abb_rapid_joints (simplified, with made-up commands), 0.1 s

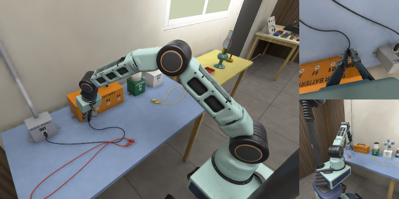R joints -25 47 8 76 -19 40 36, 646 314 68, 34 6 -94, -11 99 3, 11. Torso joints 238. Base. Camera -9 479 680, 59 -53 -61, -64 -77 6
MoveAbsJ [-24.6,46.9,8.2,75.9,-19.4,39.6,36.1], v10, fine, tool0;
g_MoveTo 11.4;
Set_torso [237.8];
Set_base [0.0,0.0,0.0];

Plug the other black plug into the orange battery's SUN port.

MoveAbsJ [-25.5,47.5,7.3,75.0,-19.4,40.2,38.0], v40, fine, tool0;
g_MoveTo 0.0;
